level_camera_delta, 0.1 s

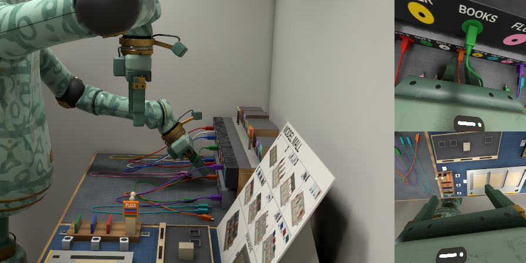R -114 240 1171, 0 100 0, 18 0 -98, 110. L 35 493 1641, 65 76 2, 3 1 -100, 22. Base. Camera 539, 1 23 97, 100 -3 0

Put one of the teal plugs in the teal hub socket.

R500500500 L468466499500501501500 B500500500
